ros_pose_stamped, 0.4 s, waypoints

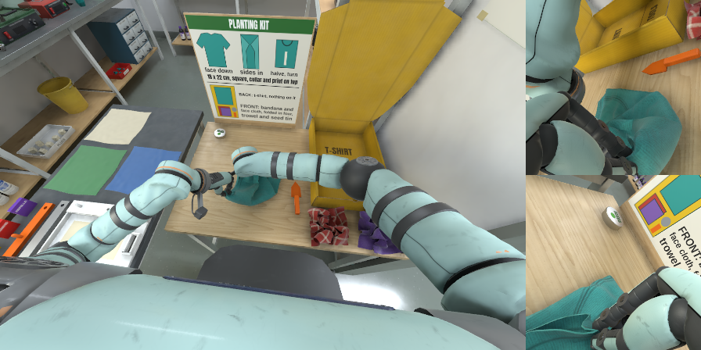R 462 124 869, 1 -7 -100, 94 34 -2, 0, tips 13 32 106, 19 42 106, 3 40 105. L 327 154 946, 2 0 -100, -77 64 -2, 0, tips 13 -29 105, 17 -41 105, 4 -42 105. Base. Head 7 55. Camera 85 10 1453, 53 6 -85, 12 -99 0
right_pose: {position: {x: 0.4620, y: 0.1240, z: 0.8686}, orientation: {x: 0.572, y: 0.820, z: -0.026, w: 0.022}}
right_gripper: {position: 0.0000}
right_thumb: {thumb_x: 0.0125, thumb_y: 0.0316, thumb_z: 0.1056}
right_index: {index_x: 0.0192, index_y: 0.0421, index_z: 0.1056}
right_middle: {middle_x: 0.0033, middle_y: 0.0401, middle_z: 0.1051}
left_pose: {position: {x: 0.3265, y: 0.1538, z: 0.9456}, orientation: {x: -0.427, y: 0.904, z: -0.005, w: 0.011}}
left_gripper: {position: 0.0002}
left_thumb: {thumb_x: 0.0128, thumb_y: -0.0288, thumb_z: 0.1054}
left_index: {index_x: 0.0170, index_y: -0.0412, index_z: 0.1050}
left_middle: {middle_x: 0.0044, middle_y: -0.0421, middle_z: 0.1052}
base: {forward: 0.0000, left: 0.0000, turn_left: 0.000}
head: {pan: 0.116, tilt: 0.968}

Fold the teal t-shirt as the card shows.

right_pose: {position: {x: 0.4486, y: 0.1066, z: 0.8893}, orientation: {x: 0.535, y: 0.845, z: -0.002, w: -0.001}}
right_thumb: {thumb_x: 0.0144, thumb_y: 0.0479, thumb_z: 0.0999}
right_index: {index_x: 0.0165, index_y: 0.0309, index_z: 0.1007}
right_middle: {middle_x: 0.0037, middle_y: 0.0363, middle_z: 0.1031}
left_pose: {position: {x: 0.3299, y: 0.1611, z: 0.9373}, orientation: {x: -0.433, y: 0.902, z: -0.003, w: 0.002}}
left_gripper: {position: 0.0000}
left_thumb: {thumb_x: 0.0144, thumb_y: -0.0457, thumb_z: 0.0994}
left_index: {index_x: 0.0169, index_y: -0.0307, index_z: 0.1007}
left_middle: {middle_x: 0.0042, middle_y: -0.0374, middle_z: 0.1027}
base: {forward: -0.0001, left: -0.0001, turn_left: 0.000}
